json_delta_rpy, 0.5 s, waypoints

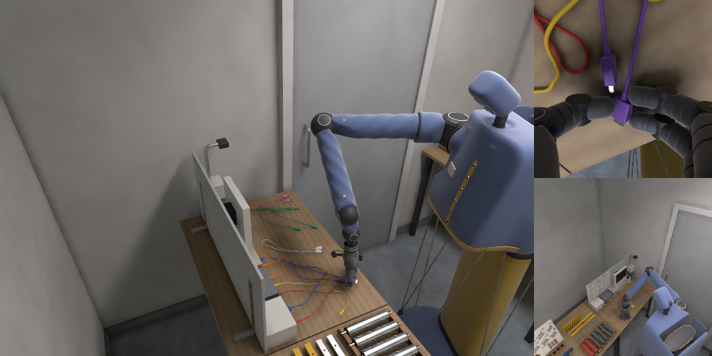R 548 42 13, -6 11 -99, -34 -94 -8, 14, tips 0 -20 160, 15 15 160, -15 18 160. Base. Camera 974 1208 1389, -4 -83 -56, -100 7 -3

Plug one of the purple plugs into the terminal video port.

{"arm": {"position": {"x": -0.7, "y": -2.1, "z": -4.1}, "rotation": {"roll": -0.5, "pitch": 0.2, "yaw": -0.3}, "grip": 0.12, "thumb": {"thumb_x": 0.0, "thumb_y": -2.3, "thumb_z": 0.9}, "index": {"index_x": 0.0, "index_y": 2.0, "index_z": 0.6}, "middle": {"middle_x": 0.0, "middle_y": 0.8, "middle_z": -0.4}}, "base": {"forward": 0.0, "left": 0.1, "turn_left": 0.1}}
